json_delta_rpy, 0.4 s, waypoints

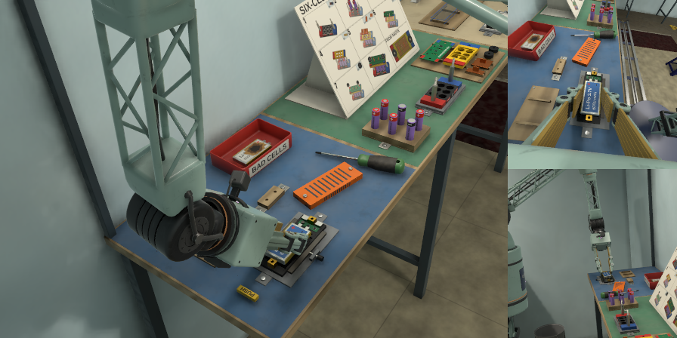R 606 69 54, 1 -70 -72, -100 -1 0, 45. Base. Camera 186 601 771, 52 -58 -63, -78 -61 -8

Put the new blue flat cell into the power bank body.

{"arm": {"position": {"x": 1.0, "y": -0.4, "z": -14.1}, "rotation": {"roll": 0.0, "pitch": 0.0, "yaw": 0.1}, "grip": 0.22}, "base": {"forward": 0.0, "left": -0.1, "turn_left": 0.0}}
